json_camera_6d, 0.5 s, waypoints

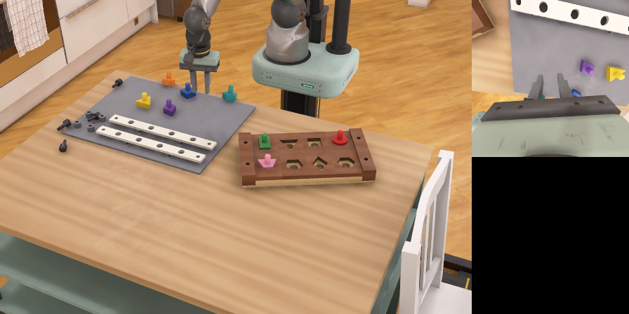R -105 -206 1906, 1 80 60, -98 -10 16, 28. Camera 1098, -1 -80 -60
{"arm": {"position": [-0.105, -0.206, 1.906], "rotation": [-0.193, 0.593, -0.782, -0.981, -0.104, 0.163], "gripper": 0.028}}

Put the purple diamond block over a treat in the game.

{"arm": {"position": [-0.209, -0.200, 1.964], "rotation": [-0.185, 0.593, -0.784, -0.983, -0.101, 0.155], "gripper": 0.028}}
